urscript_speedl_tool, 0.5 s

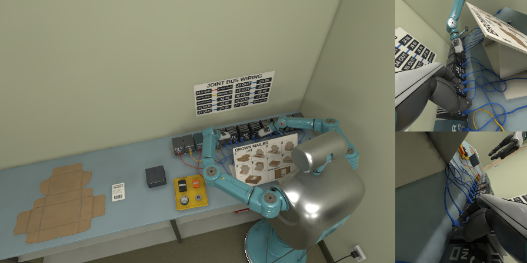R 383 1444 1096, -12 96 26, -97 -5 -23, 3, tips 16 35 124, 16 60 125, 7 45 63. L 111 1311 950, 2 100 2, -80 3 -60, 15, tips 15 -26 124, 15 -68 126, 6 -44 74. Base. Camera 1492, -4 78 63, 100 5 0

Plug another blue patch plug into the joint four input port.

speedl(in_tool([-0.011, -0.002, 0.003, 0.00, -0.01, 0.00]), a=5) # right
rq_move(255) # right
set_thumb([0.007, 0.046, -0.030]) # right
set_index([0.013, -0.040, -0.032]) # right
set_middle([0.000, 0.001, -0.002]) # right
speedl(in_tool([0.000, 0.000, 0.000, 0.00, 0.00, 0.00]), a=5) # left
rq_move(216) # left
set_thumb([0.000, 0.000, 0.000]) # left
set_index([0.000, 0.000, 0.000]) # left
set_middle([0.000, 0.000, 0.000]) # left
set_base([0.000, 0.000, 0.000])
